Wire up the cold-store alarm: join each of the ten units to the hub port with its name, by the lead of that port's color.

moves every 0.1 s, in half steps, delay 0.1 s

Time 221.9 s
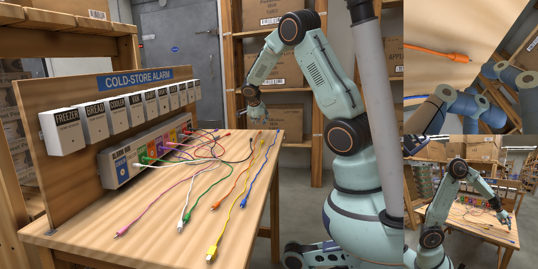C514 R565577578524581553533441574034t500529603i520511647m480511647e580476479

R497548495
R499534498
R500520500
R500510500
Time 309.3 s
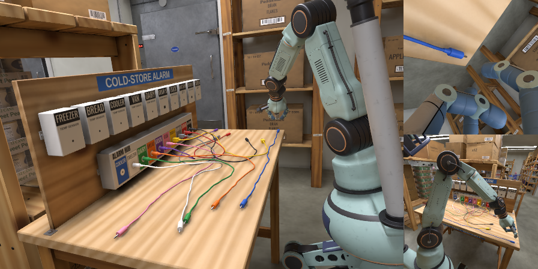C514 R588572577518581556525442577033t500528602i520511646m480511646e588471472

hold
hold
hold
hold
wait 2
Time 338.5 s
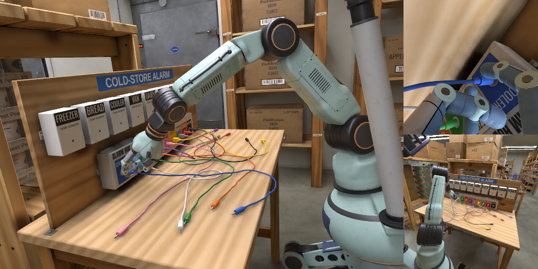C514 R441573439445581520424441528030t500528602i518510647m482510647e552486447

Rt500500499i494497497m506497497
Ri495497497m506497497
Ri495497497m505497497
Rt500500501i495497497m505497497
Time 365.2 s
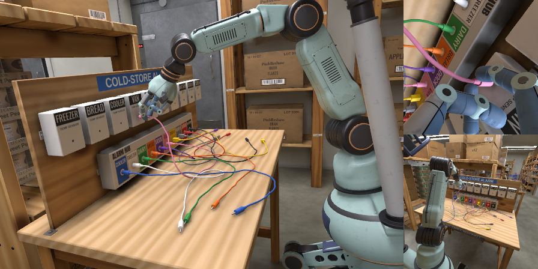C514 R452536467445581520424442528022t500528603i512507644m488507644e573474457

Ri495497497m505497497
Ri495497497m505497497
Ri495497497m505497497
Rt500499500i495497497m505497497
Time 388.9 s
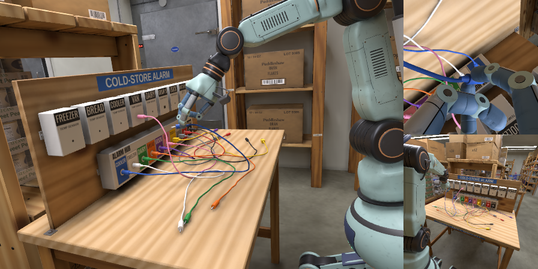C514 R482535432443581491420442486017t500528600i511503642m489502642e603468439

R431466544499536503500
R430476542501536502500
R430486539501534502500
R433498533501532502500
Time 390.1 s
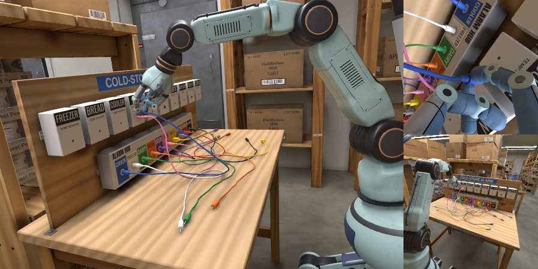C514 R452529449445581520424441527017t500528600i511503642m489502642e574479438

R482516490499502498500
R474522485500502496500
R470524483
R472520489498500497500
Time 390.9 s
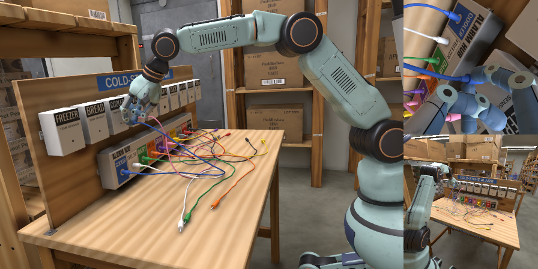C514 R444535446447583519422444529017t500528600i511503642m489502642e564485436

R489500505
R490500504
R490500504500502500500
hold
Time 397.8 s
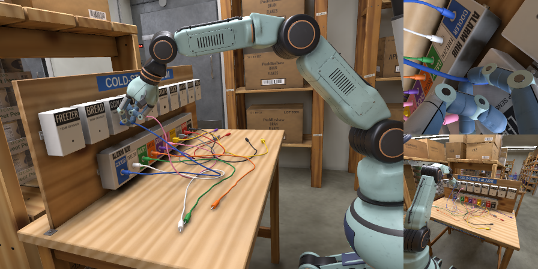C514 R442535447446581520423442528015t500527598i509500640m491498639e563486436

Ri496499498m502503501
Rt500499499i504503501m496502501
Rt500499499i503502500m496501500
Ri504502500m495500500
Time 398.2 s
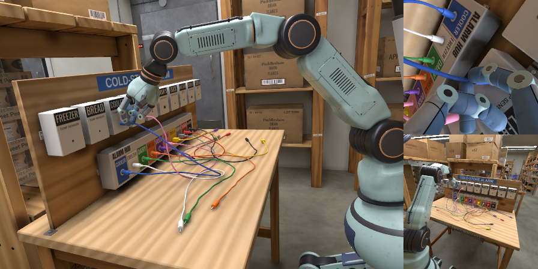C514 R442535447446581520423442528016t500527599i510500640m490499640e563486436

R500500500t500500499i504502500m496502500
Ri505506503m495506503
Ri506507504m495509504
Rt500500501i504507504m496509504
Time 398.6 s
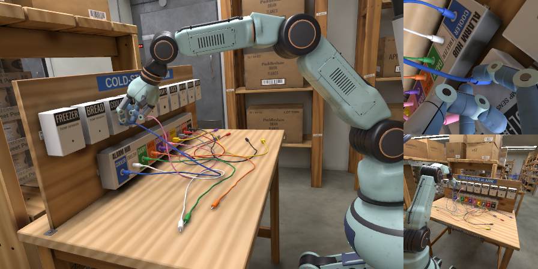C514 R442535447446581520423442528023t500527598i515504641m485502641e563486436

Rm497506503
Rt500501502i502503502m498504502
Rt500501502m498502502
Rt500501503i501502502
Rm499501501
hold
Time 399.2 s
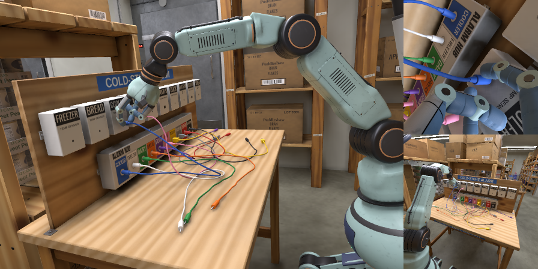C514 R442535447446581520423442528033t500528601i519511646m480511646e563486436

R502496499t500500501
R510480496
R517464494
R530460488500492500500
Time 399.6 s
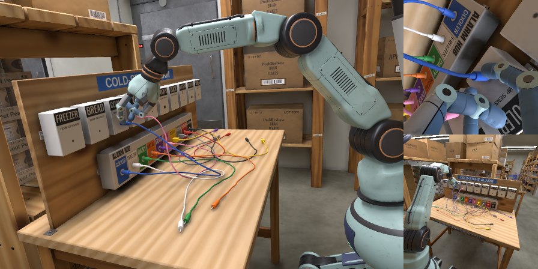C514 R443532446445581520423442528033t500528603i519512646m480511646e564485436

R539466483500480500500
R542480481500472500500
R542492476500468500500
R541502472500464500500
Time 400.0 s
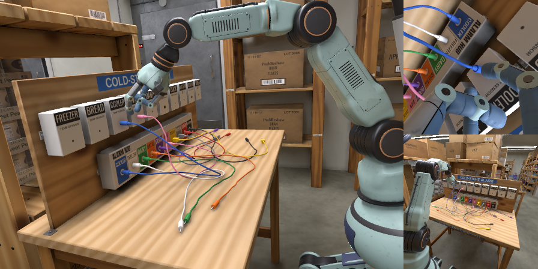C514 R451527442443581512420442515033t500528603i519512646m480511646e572479437

R539508468499464498500
R540514465499464498500
R539520464499464498500
R538526462499464498500
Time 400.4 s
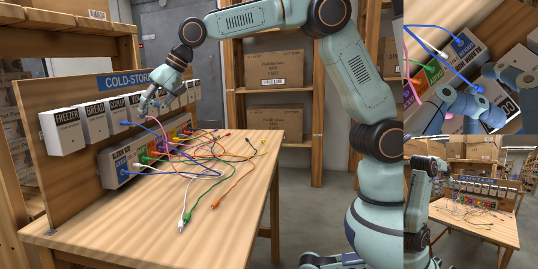C514 R460529434442581496419442493033t500528603i519512646m480511646e582474438

R535530459499464498500
R533534458498464501500
R534538457500464500500
R533540458499464498500
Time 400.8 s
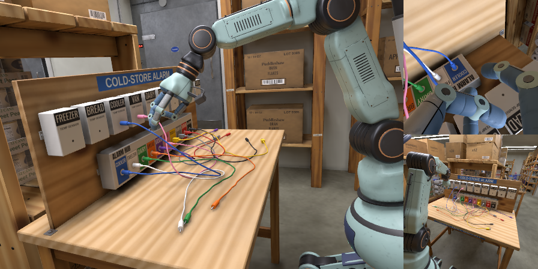C514 R468536425445581480424441472033t500528603i519512646m480511646e588472439

R531542455499464498500
R527546457499464498500
R528546459500464500500
R527548460500464500500
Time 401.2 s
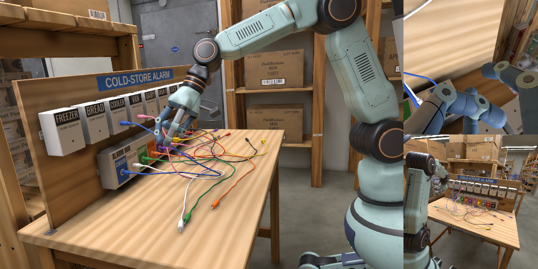C514 R474545415453581466434442453033t500528603i519512646m480511646e588472439

R523548462499464498500
R520550464499462498500
R519550467500464500500
R519548469500464500500
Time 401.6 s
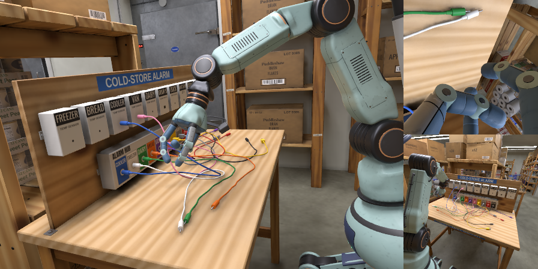C514 R479556406464581455449442436033t500528603i519512646m480511646e584473438

R515544474500464500500
R509544477500464500500
R507542481499464498500
R506536487499468498500
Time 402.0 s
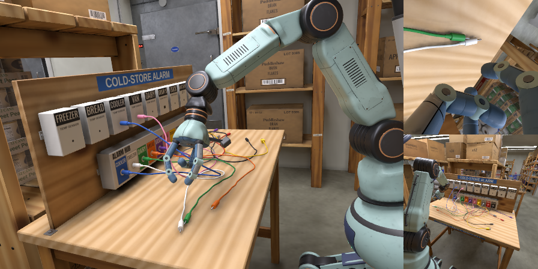C514 R483566400477582447468442425033t500528603i519512646m480511646e577477438

R503528493500474500500
R502520496500480500500
R499514498500486500500
R500508500500492500500
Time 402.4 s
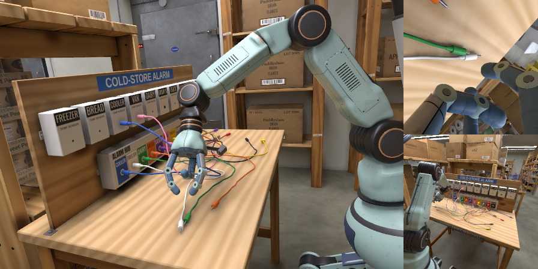C514 R484571399487581443482442421033t500528603i519512646m480511646e570481438

hold
hold
hold
R500520500500502500500
R501542502500506500500
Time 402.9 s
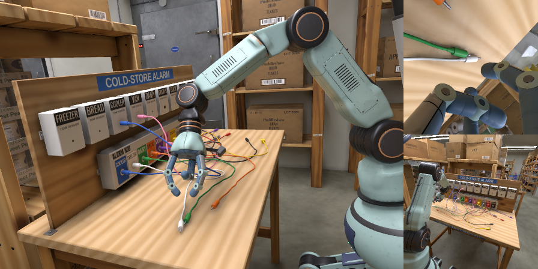C514 R484572399489581443484442420033t500528603i519512646m480511646e568482438

R501554502500506500500
R501554502500504500500
R501542502
R503528501
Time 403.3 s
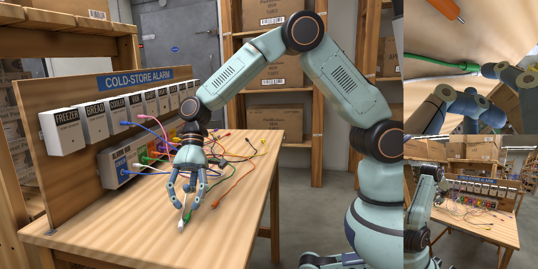C514 R484582399487581443481442421033t500528603i519512646m480511646e565484438

R506512498
R511504498
R515500498
R517498497
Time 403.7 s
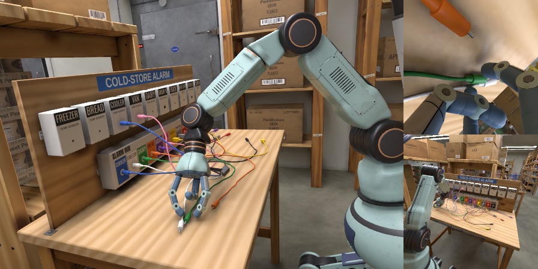C514 R485586399486581444481442421033t500528603i519512646m480511646e564485438

R516500495
R512500497
R506500498
hold
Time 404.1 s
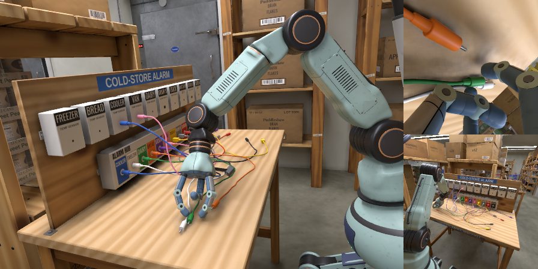C514 R488586398486581444481442421033t500528603i519512646m480511646e567483438

R496500500
R489500502
hold
hold
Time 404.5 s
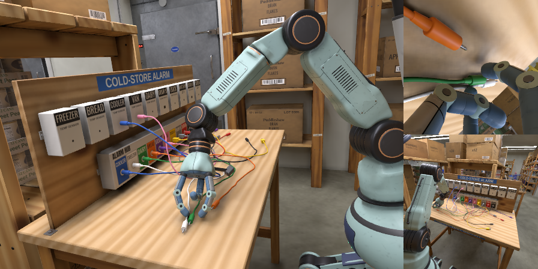C514 R487586398486581444481442421033t500528603i519512646m480511646e566484438

hold
R494502499500494500500
R492504498500488500500
R494506499500490500500
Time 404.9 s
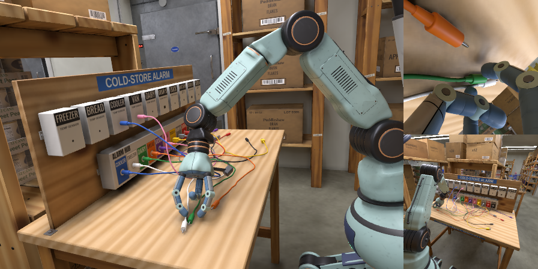C514 R487586398487581443483442420033t500528603i519512646m480511646e565484438

hold
hold
hold
Ri493495501m507496501
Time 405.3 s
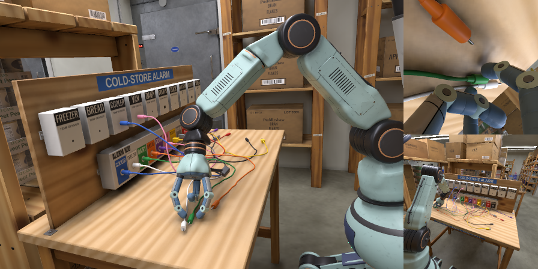C514 R486587398490581443486442420033t500528603i519512646m480511646e563486438

Ri485491492m515491492
Ri485491492m515491492
Ri485491491m515491491
Ri485493490m515493490
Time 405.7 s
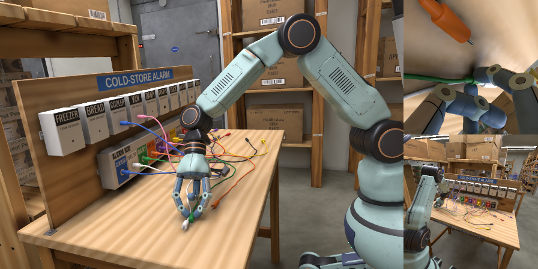C514 R486587398490581443486442420019t500528603i511505643m488505643e563486438

R500500500i484495490m516495490
hold
Ri484497491
Rt500500498
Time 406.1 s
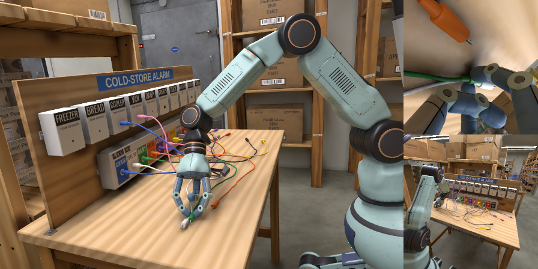C514 R486587398490581443486442420018t500528603i511502642m489503642e563486438

Rt500499497
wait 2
R493488504500506500500
R486476511500514500500
R486464519500522500500
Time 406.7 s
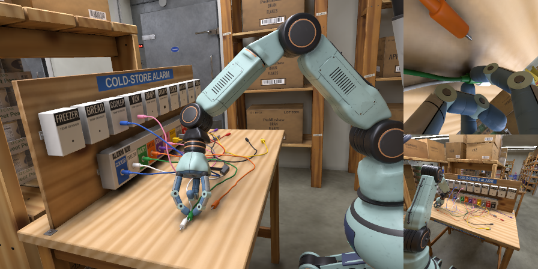C514 R485585399488581443484442420017t500527600i511502642m489502642e564485438

R487458527500528500500
R490450537500532500500
R493448545500534500500
R498444553501536502500
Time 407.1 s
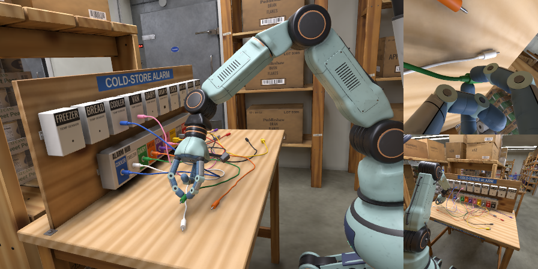C514 R482575406476581447467442426017t500527600i511502642m489502642e571481439

R500442559501536502500
R501440566500536500500
R504442571500534500500
R506442574500534500500
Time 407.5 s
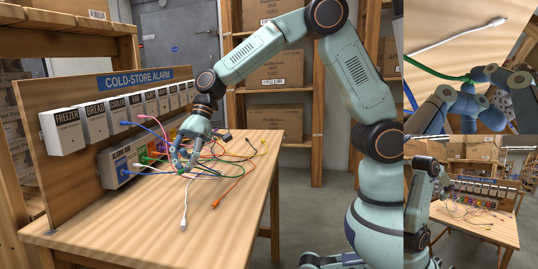C514 R482562419462581455448441438017t500527600i511502642m489502642e582475441

R507440578502534499500
R508442580502534499500t500501502
R506442581500536500500
R505444582500536500500t500501503
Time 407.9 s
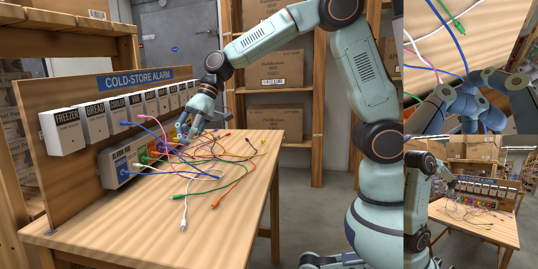C514 R483550437452581466434442453010t500528601i505501640m494501639e592470441

R505450582500534500500t500500501
R504450585501534502500t500500498
R502452586503536501500t500499497
R497456582502536499500
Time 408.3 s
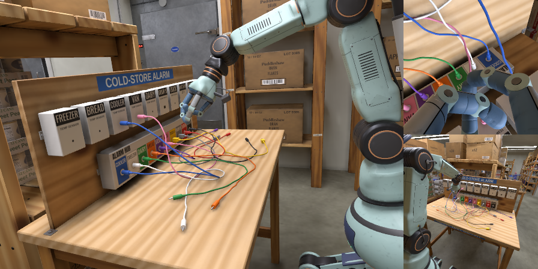C514 R484538456445581480424441472010t500528601i505501640m494501639e599469440

R494462577500534500500
R491466576500534500500
R488470574501536502500t500500501
R482476568501536502500t500501502
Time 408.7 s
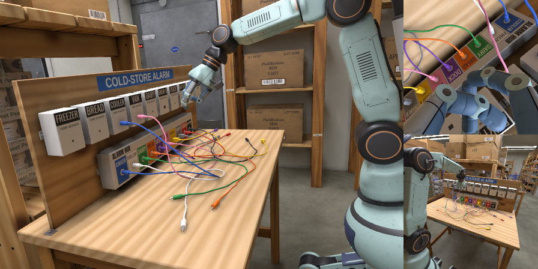C514 R483530473442581494419441493010t500527600i505501640m494501639e598469441

R475484561501536502500
R469492555502536499500t500501502
R464496548502534499500
R462502538501532502500t500500499
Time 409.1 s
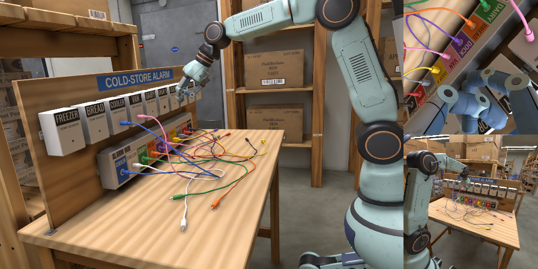C514 R477527487442581510420441514010t500528602i505501640m494501639e593471443

R463506528501528502500t500499498
R468508518501520502500
R476508510501514502500
R489504505501508502500
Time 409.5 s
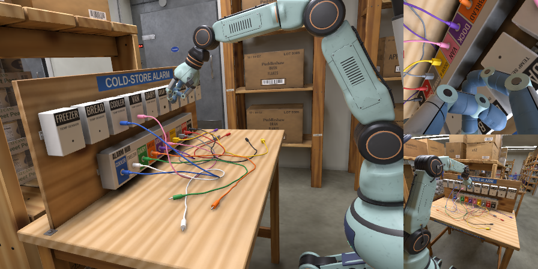C514 R470528493445581521425441528010t500528600i505501640m494501639e585474446

hold
Rt500501501
Rt500501502
Ri505505505m497504505
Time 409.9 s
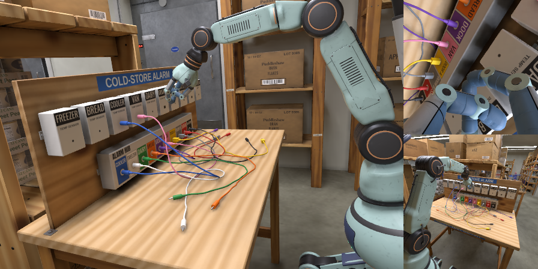C514 R469528493445580522426440530010t500528601i505501640m494501639e584474446

Ri513510507m486510508
Rt500499498
Ri511507504
Ri506503501
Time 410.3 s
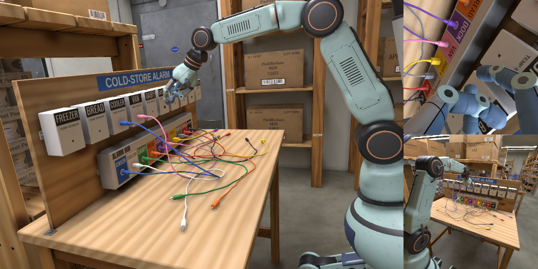C514 R469528493445580522426440530028t500528601i516509646m483509646e584474446

hold
hold
Rt500500501
hold
Rt500501502
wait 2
R507488489499494498500
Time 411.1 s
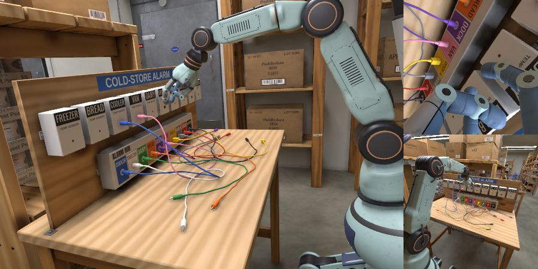C514 R469528493445580522426440530033t500528602i520511646m480511647e584474446

R515478472499490498500
R522486448500486500500
R523504428500482500500
R523520417500482500500
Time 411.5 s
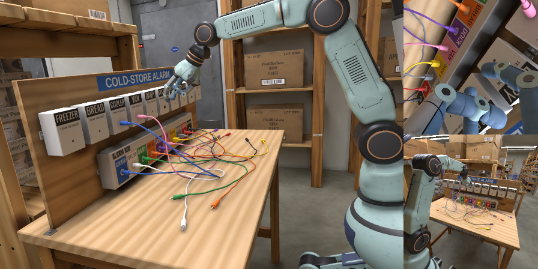C514 R472526487444581519423441525033t500529602i520511646m480511647e588472444

R521530413499486498500
R518538413499486498500
R517544414499486498500
R516546417499488498500
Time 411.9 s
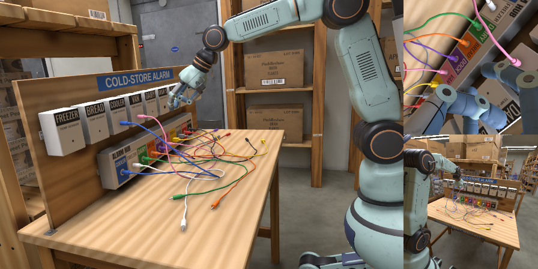C514 R477532468442581512421441516033t500529602i520511646m480511647e596469440

R514548418500488500500
R511550420500488500500
R509554421497488499500
R508556422497488499500
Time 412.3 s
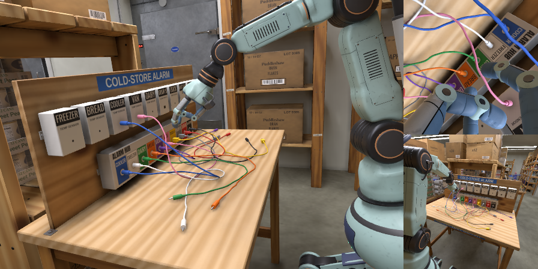C514 R480542450442581507420441508033t500529602i520511646m480511647e600468439

R507558425499488498500
R504562427499486498500
R501564431500486500500
R495562444500488500500
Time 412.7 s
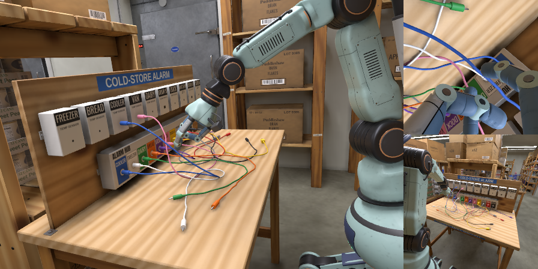C514 R481555433442581501419442501033t500529602i520511646m480511647e596469439

R490558454
R486548474497496499500
R486534490
R492516498
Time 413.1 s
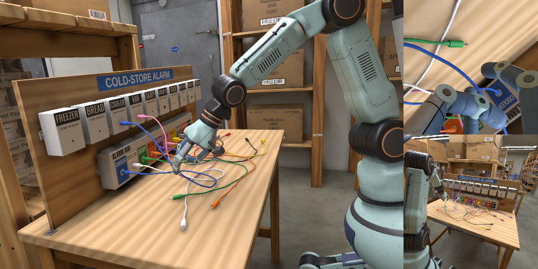C514 R479567423442581498419442497033t500528602i520511646m480511647e588472437

hold
hold
hold
hold
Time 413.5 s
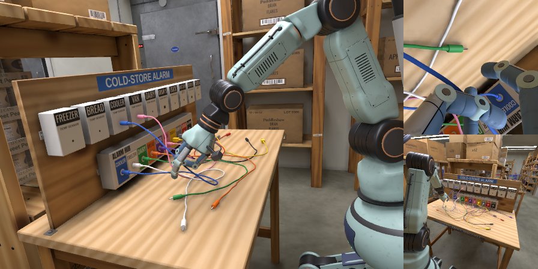C514 R478570423442581497419442497033t500529602i520511646m480511647e587472437

hold
hold
R501518502500492500500
R499536503500482500500
